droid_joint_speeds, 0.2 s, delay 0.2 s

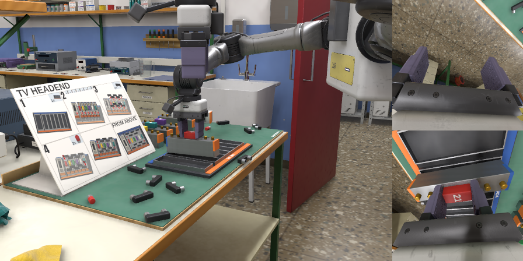R joints 82 27 -99 98 83 -78 6, 500 -79 109, -4 2 -100, 91 -41 -5, 43. L joints 117 69 -103 109 103 -98 40, 454 391 352, 0 0 -100, 0 -100 0, 94. Torso joints 409. Base. Camera 409 1081 417, 6 -97 -25, -100 -7 -1

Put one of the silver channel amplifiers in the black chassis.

[-0.07, -0.03, -0.02, -0.07, -0.02, 0.03, -0.03, 0.65, 0.00, 0.00, 0.00, 0.00, 0.00, 0.00, 0.00, 0.00, 0.000, 0.000, 0.000, 0.00]
